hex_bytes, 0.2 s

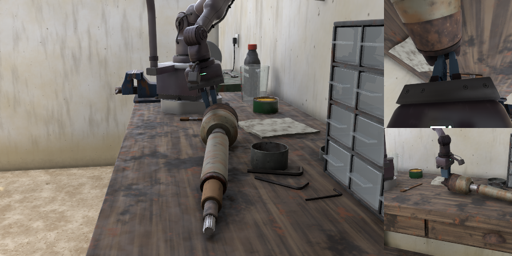R 48 191 1010, 22 97 6, -97 21 8, 9. Camera 1169, -1 25 97, 100 2 0

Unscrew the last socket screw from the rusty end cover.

7FF7FD7FB7F17FA7FFFFF
